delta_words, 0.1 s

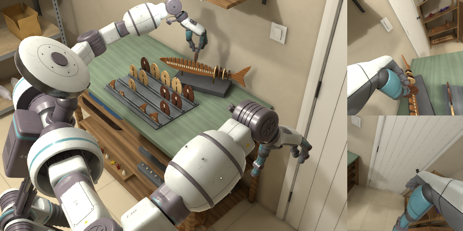R 269 844 762, 0 100 0, 91 0 41, 119, tips 21 -14 152, 30 130 154, 6 130 155. L 89 1099 1805, 5 100 -3, -97 6 24, 1, tips 21 -46 153, 29 -66 155, 5 -68 154. Base. Camera 1360, -2 65 76, 100 3 0

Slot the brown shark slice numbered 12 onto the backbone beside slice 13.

R right 0 tipaway 0 L right 48 down 12 away 3 tipaway 1 cw 7 close 1t502484495i499512495m501504498 B500500500
